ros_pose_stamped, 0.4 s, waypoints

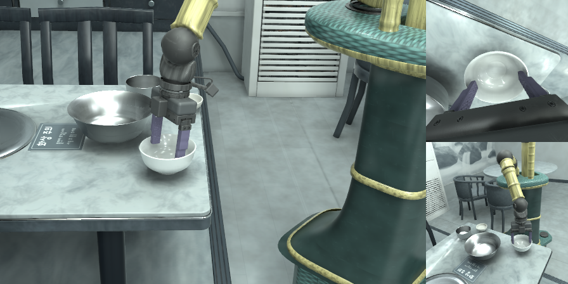R 191 617 64, 3 15 -99, -98 22 1, 89. Camera -616 1405 649, 58 -68 -45, -75 -66 3
pose: {position: {x: 0.1912, y: 0.6165, z: 0.0639}, orientation: {x: -0.624, y: 0.778, z: 0.049, w: 0.057}}
gripper: {position: 0.0889}

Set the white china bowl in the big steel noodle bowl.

pose: {position: {x: 0.1888, y: 0.6167, z: 0.0648}, orientation: {x: -0.624, y: 0.778, z: 0.049, w: 0.057}}
gripper: {position: 0.0969}
